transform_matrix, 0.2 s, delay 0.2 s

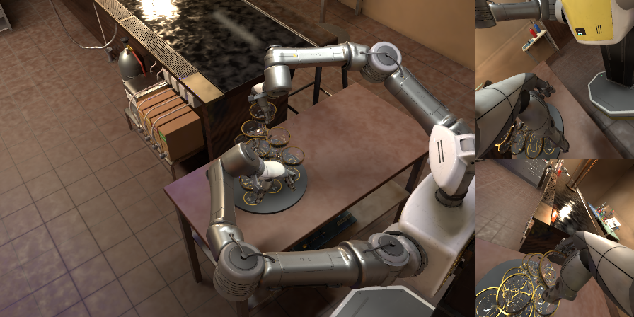R 706 14 361, 0 0 -100, 89 -45 0, 81, tips 11 4 134, 25 100 136, 6 103 135, -11 100 131. L 477 201 281, 0 0 -100, 29 96 0, 103, tips 9 8 134, 25 -111 135, 7 -111 135, -11 -112 131. Base. Camera -78 864 1368, 50 -46 -73, -72 -69 -5
right matrix: 0.452 0.892 0.001 0.706 0.892 -0.452 -0.001 0.014 0.000 0.001 -1.000 0.361; gripper: 0.081; thumb: 0.011 0.004 0.134; index: 0.025 0.100 0.136; middle: 0.006 0.103 0.135; ring: -0.011 0.100 0.131
left matrix: -0.957 0.289 0.002 0.477 0.289 0.957 -0.001 0.201 -0.002 -0.001 -1.000 0.281; gripper: 0.103; thumb: 0.009 0.008 0.134; index: 0.025 -0.111 0.135; middle: 0.007 -0.111 0.135; ring: -0.011 -0.112 0.131
base: 0.000 0.000 0.000

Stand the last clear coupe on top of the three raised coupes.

right matrix: 0.453 0.892 0.001 0.706 0.892 -0.453 -0.002 0.014 -0.001 0.001 -1.000 0.350; gripper: 0.067; thumb: 0.010 0.008 0.134; index: 0.025 0.098 0.136; middle: 0.006 0.101 0.135; ring: -0.011 0.099 0.131
left index: 0.025 -0.111 0.136
